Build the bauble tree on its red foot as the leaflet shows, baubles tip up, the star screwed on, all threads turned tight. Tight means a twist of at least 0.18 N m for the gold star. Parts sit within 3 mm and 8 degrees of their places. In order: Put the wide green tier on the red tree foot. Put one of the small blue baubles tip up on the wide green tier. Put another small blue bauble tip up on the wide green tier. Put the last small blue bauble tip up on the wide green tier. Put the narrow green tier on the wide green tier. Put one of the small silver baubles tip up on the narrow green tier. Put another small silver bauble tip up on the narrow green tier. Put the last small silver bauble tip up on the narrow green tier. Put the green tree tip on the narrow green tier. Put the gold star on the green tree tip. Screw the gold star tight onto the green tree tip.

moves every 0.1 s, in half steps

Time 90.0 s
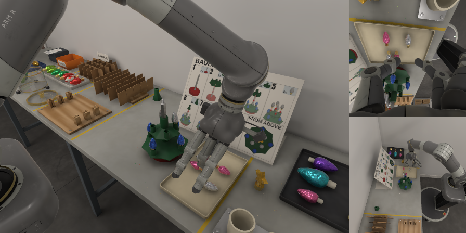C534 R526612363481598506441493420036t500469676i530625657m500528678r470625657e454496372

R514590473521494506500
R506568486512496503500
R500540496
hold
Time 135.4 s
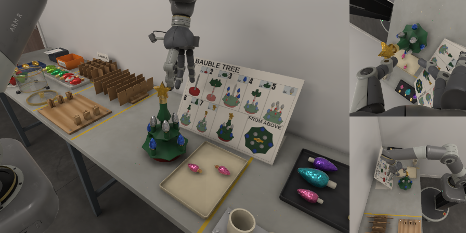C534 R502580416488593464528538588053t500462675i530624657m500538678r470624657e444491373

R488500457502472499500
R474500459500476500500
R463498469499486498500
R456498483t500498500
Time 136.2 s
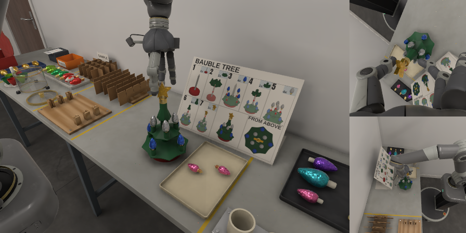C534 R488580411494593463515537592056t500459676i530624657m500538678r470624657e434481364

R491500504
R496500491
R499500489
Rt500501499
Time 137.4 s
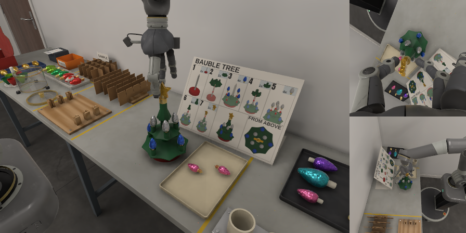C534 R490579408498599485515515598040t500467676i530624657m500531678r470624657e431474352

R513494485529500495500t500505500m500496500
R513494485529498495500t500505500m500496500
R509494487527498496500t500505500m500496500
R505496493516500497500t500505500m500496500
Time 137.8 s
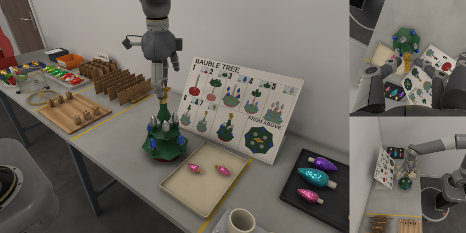C534 R492578405501600504515496599031t500472676i530624657m500527678r470624657e427469340

R503498496506500499500t500505500m500496500
Rt500505500m500496500
Rt500505500m500496500
R500500500t500504500m500496500
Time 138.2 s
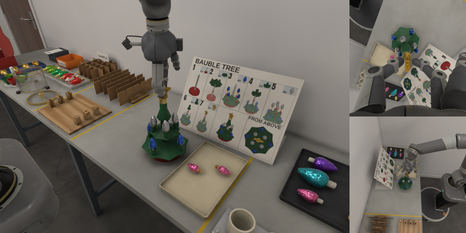C534 R492578405501600506515494599020t500478676i530624657m500521678r470624657e426469338

Rt500504500m500496500
Rt500504500m500496500
Rt500504500m500496500
Rt500499500m500496500
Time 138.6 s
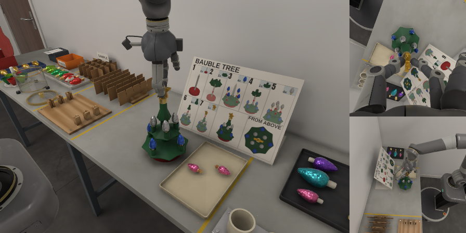C534 R492578405501600506515494599012t500481676i530624657m500517678r470624657e426469339

Rm500496500
Rm500496500
Rm500496500
Rm500499500
Rt500508497i500499501m500489495r500497502
R500500500500506500500t500517493i500495504m500477488r500493506
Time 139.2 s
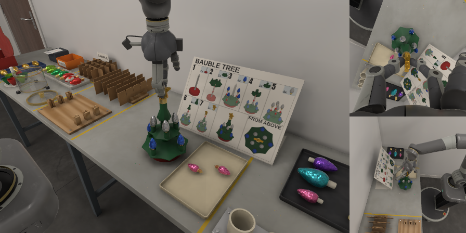C534 R492578405501600506515494599008t500481675i530624658m500512677r470622658e426469339

R500500500500538500500t500522490i500492507m500468482r500492506
R499500498500572500500i500492506r500492506
R500500500500586500500i500492506r500492506
R498500501500588500500i500492506r500492505
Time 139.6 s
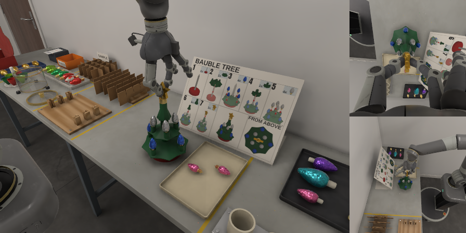C534 R492579405504600505563494577005t500483675i530614666m500511677r470613666e425469339

R498500501500588500500i500492505r500492505
R498500501500590500500i500492505r500492505
R498502501500592500500i500494504r500492504
R498502501500594500500i500493504r500492504
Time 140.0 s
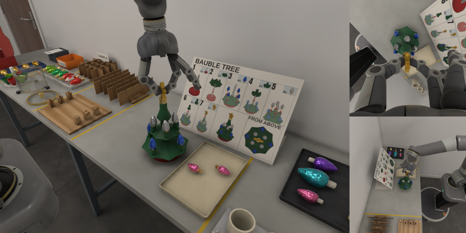C534 R493579405506600501598494518005t500483675i530605672m500511677r470602672e424469341

R498502501500596500500i500495503r500493504e493504521
R499502503500598500500
R499500503500600500500i500498501r500495503
R499500503500602500500
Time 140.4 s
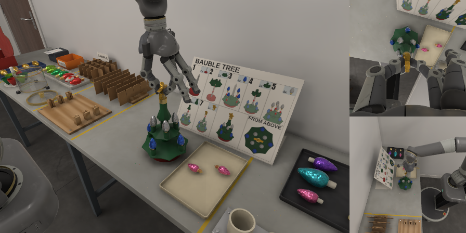C534 R493579405505600496584494445005t500483675i530600674m500511677r470596676e423470345

R499500503500604500500
R499500503500606500500
R499500503500606500500i500499500
R499500503500592500500
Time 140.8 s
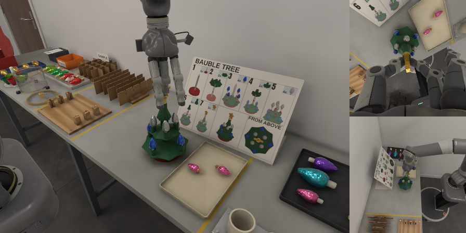C534 R492579405501600494520493402006t500483675i530599675m500512677r470595676e422471349

R500500504500572500500i500498501
R502500504500560500500i500497501
R502500504500556500500
R501500502502556499500
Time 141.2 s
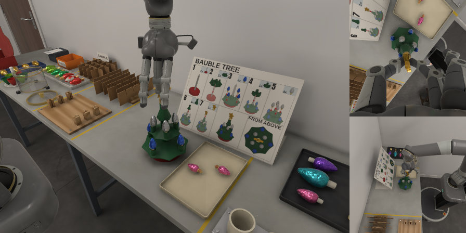C534 R492579405498600494474493404006t500483675i530596676m500512677r470595676e422472352

R501500502502556499500
R502500504500556500500
R502500504500556500500
R501500502500546500500
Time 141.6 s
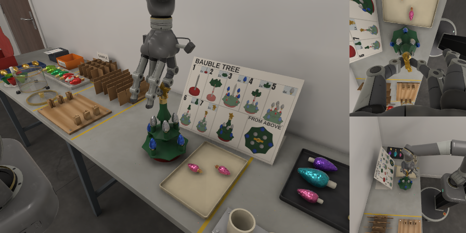C534 R492579405496600495439493421006t500483675i530595676m500512677r470595676e421473354

R501500502500532500500
R501500502500524500500
R501500502502520499500
R501500502502520499500
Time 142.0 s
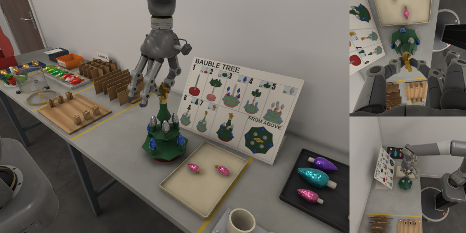C534 R492579405496600495428494431007t500483675i530595676m500513677r470595676e421473355

R500500500500498500500
hold
hold
hold
hold
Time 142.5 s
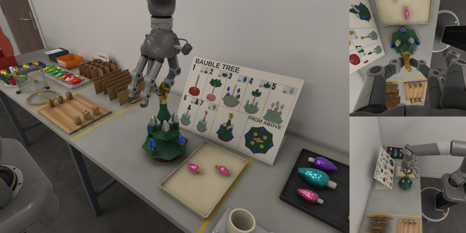C534 R492579405496600495429494430006t500483675i530595676m500512677r470595676e421473355

R500500500500490500500t500516493i500499500m500474487
R500500500500478500500t500506498m500490496
R501498502500476500500t500499500i500501500m500501500
R501498502500478500500t500498500i500501500m500502500
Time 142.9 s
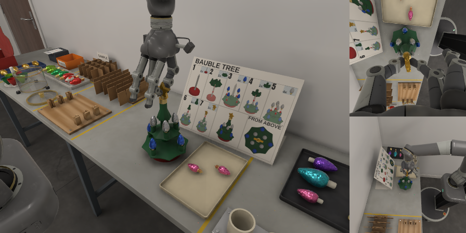C534 R492578405496600494440493421008t500482675i530595676m500514677r470595676e421473354

R500498500500482500500t500497500m500503500
R500498500500488500500t500496500m500503500
R500498500500494500500t500488500i500513493m500513500r500514493
R500496500t500480500i500517491m500521500r500517491
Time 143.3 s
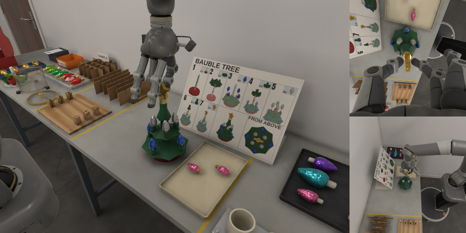C534 R492578405497600494448493415025t500474675i530603673m500523678r470602673e421473354

Rt500484500i500516490r500520487
R499494498i500515490m500511500r500515490
R500486500t500496500i500512490r500512490
R500474500i500509492r500508494
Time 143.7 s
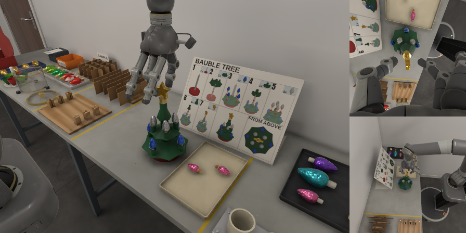C534 R492576405497600494448493415052t500461675i530619662m500537678r470620661e421472353

R500460500i500505496r500505496
R500446500i500503498
R499436498
R497432495
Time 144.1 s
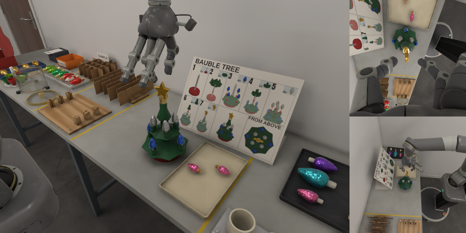C534 R492563405497600494448494415053t500461675i530625657m500537678r470625657e420471349

R489434487
R481440480
R470452470
R464466462
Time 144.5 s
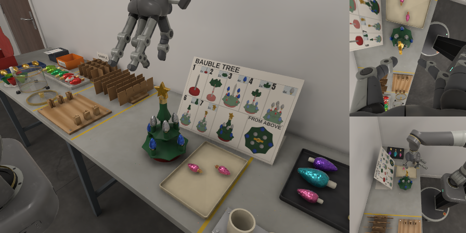C534 R488552400497600495448494415053t500461675i530625657m500537678r470625657e418468339

R467480465
R474488473
R485496487
hold
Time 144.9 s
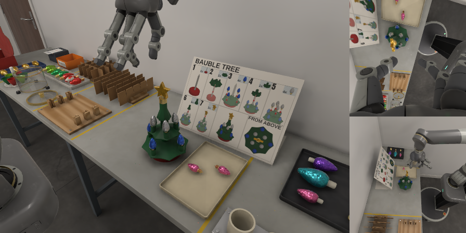C534 R482549394497600495448494415053t500461675i530625657m500537678r470625657e416466328

R500500500
hold
hold
hold
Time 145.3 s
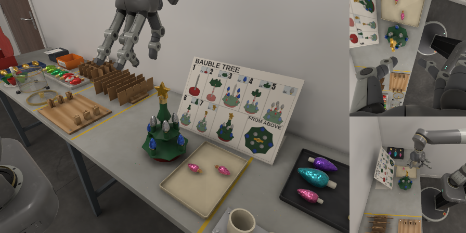C534 R482549394497600494448493415053t500461675i530625657m500537678r470625657e416466329

hold
hold
hold
hold
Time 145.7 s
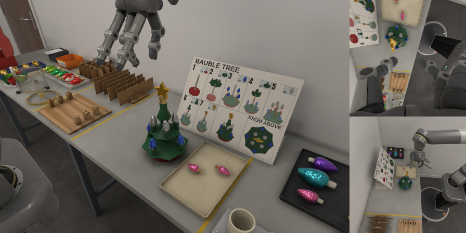C534 R482549394497600494448493415053t500461675i530625657m500537678r470625657e416466329

hold
hold
hold
hold
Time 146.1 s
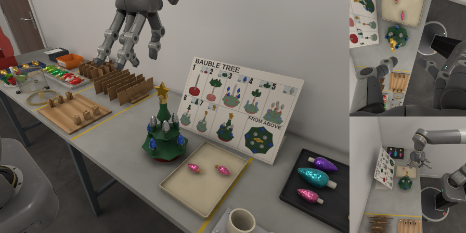C534 R482549394497600494448493415053t500461675i530625657m500537678r470625657e416466329

done
